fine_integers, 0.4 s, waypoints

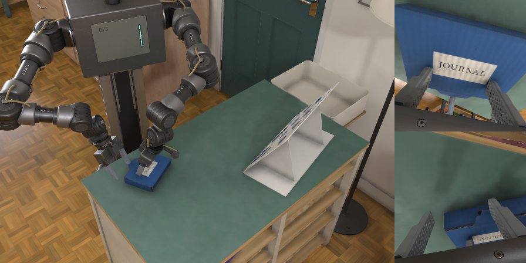R 475 -128 815, 30 31 -90, -71 70 0, 80. L 501 -37 828, -27 -28 -92, 72 -70 0, 80. Base. Camera 1565 -201 1972, -69 25 -68, 35 94 -1
47501,-12762,81461,-10540,25129,2411,8011,50061,-3696,82768,27054,11396,-5500,7960,0,0,0

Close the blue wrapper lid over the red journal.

48201,-12183,80632,-10566,25148,2391,8012,50074,-3702,81844,27089,11438,-5500,7952,4,0,1
